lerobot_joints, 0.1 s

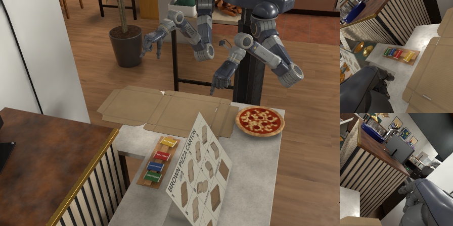R joints -43 57 28 97 -31 -81 -9, 609 -46 313, 43 1 -90, 90 8 43, 72, tips 15 -12 123, 15 106 124, 6 44 74, -10 40 66, -21 39 60. L joints 67 64 -58 115 56 -96 28, 461 295 222, 0 0 -100, -100 0 0, 72, tips 15 12 123, 15 -106 124, 6 -44 74, -10 -41 66, -21 -39 60. Torso joints 520. Base. Camera 1433 1200 1121, -47 -63 -62, -78 63 -5
{"right_j1.pos": -43.0, "right_j2.pos": 57.2, "right_j3.pos": 28.0, "right_j4.pos": 96.5, "right_j5.pos": -30.7, "right_j6.pos": -80.8, "right_j7.pos": -8.7, "right_grip.pos": 75, "right_thumb_x.pos": 15.1, "right_thumb_y.pos": -12.3, "right_thumb_z.pos": 123.0, "right_index_x.pos": 15.5, "right_index_y.pos": 105.5, "right_index_z.pos": 123.8, "right_middle_x.pos": 5.9, "right_middle_y.pos": 43.7, "right_middle_z.pos": 74.2, "right_ring_x.pos": -10.1, "right_ring_y.pos": 39.7, "right_ring_z.pos": 66.2, "right_little_x.pos": -21.1, "right_little_y.pos": 38.8, "right_little_z.pos": 60.0, "left_j1.pos": 67.2, "left_j2.pos": 64.4, "left_j3.pos": -57.8, "left_j4.pos": 115.3, "left_j5.pos": 55.6, "left_j6.pos": -96.4, "left_j7.pos": 27.7, "left_grip.pos": 75, "left_thumb_x.pos": 15.1, "left_thumb_y.pos": 12.3, "left_thumb_z.pos": 123.0, "left_index_x.pos": 15.5, "left_index_y.pos": -105.5, "left_index_z.pos": 123.8, "left_middle_x.pos": 6.1, "left_middle_y.pos": -43.8, "left_middle_z.pos": 74.1, "left_ring_x.pos": -9.7, "left_ring_y.pos": -40.5, "left_ring_z.pos": 66.3, "left_little_x.pos": -21.5, "left_little_y.pos": -38.8, "left_little_z.pos": 59.8, "t1.pos": 519.7, "forward.pos": 0.0, "left.pos": 0.0, "turn_left.pos": 0.0}

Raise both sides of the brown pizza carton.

{"right_j1.pos": -40.1, "right_j2.pos": 55.3, "right_j3.pos": 17.7, "right_j4.pos": 91.3, "right_j5.pos": -25.0, "right_j6.pos": -73.8, "right_j7.pos": 0.5, "right_grip.pos": 75, "right_thumb_x.pos": 14.9, "right_thumb_y.pos": -12.0, "right_thumb_z.pos": 123.1, "right_index_x.pos": 15.7, "right_index_y.pos": 105.6, "right_index_z.pos": 124.2, "right_middle_x.pos": 5.9, "right_middle_y.pos": 43.7, "right_middle_z.pos": 74.1, "right_ring_x.pos": -10.3, "right_ring_y.pos": 40.0, "right_ring_z.pos": 66.0, "right_little_x.pos": -20.8, "right_little_y.pos": 38.8, "right_little_z.pos": 60.0, "left_j1.pos": 67.2, "left_j2.pos": 64.3, "left_j3.pos": -57.8, "left_j4.pos": 115.4, "left_j5.pos": 55.5, "left_j6.pos": -96.4, "left_j7.pos": 27.7, "left_grip.pos": 75, "left_thumb_x.pos": 15.1, "left_thumb_y.pos": 12.0, "left_thumb_z.pos": 123.1, "left_index_x.pos": 15.7, "left_index_y.pos": -105.7, "left_index_z.pos": 124.2, "left_middle_x.pos": 6.1, "left_middle_y.pos": -43.8, "left_middle_z.pos": 74.0, "left_ring_x.pos": -9.7, "left_ring_y.pos": -40.7, "left_ring_z.pos": 66.3, "left_little_x.pos": -21.4, "left_little_y.pos": -38.8, "left_little_z.pos": 59.7, "t1.pos": 520.0, "forward.pos": 0.1, "left.pos": 0.0, "turn_left.pos": 0.0}
